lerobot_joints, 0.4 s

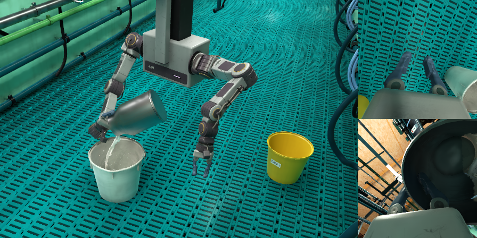R joints 36 7 124 47 -27 -90 21, 421 -14 440, -7 65 76, -54 62 -57, 3. L joints 133 63 22 96 43 2 137, 427 451 357, 39 13 -91, 33 -95 0, 25. Torso joints 17. Base. Camera 1380 986 1286, -70 -48 -53, -59 81 5
{"right_j1.pos": 35.9, "right_j2.pos": 6.7, "right_j3.pos": 124.4, "right_j4.pos": 46.9, "right_j5.pos": -27.4, "right_j6.pos": -89.7, "right_j7.pos": 20.7, "right_grip.pos": 4, "left_j1.pos": 132.7, "left_j2.pos": 62.7, "left_j3.pos": 21.6, "left_j4.pos": 95.9, "left_j5.pos": 42.7, "left_j6.pos": 2.2, "left_j7.pos": 137.1, "left_grip.pos": 35, "t1.pos": 16.5, "forward.pos": 0.0, "left.pos": 0.0, "turn_left.pos": 0.0}

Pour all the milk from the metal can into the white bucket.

{"right_j1.pos": 34.6, "right_j2.pos": 5.1, "right_j3.pos": 128.0, "right_j4.pos": 46.6, "right_j5.pos": -26.0, "right_j6.pos": -90.1, "right_j7.pos": 21.8, "right_grip.pos": 0, "left_j1.pos": 132.6, "left_j2.pos": 62.5, "left_j3.pos": 21.7, "left_j4.pos": 95.8, "left_j5.pos": 42.6, "left_j6.pos": 2.1, "left_j7.pos": 137.1, "left_grip.pos": 35, "t1.pos": 16.8, "forward.pos": -0.2, "left.pos": 0.0, "turn_left.pos": 0.0}
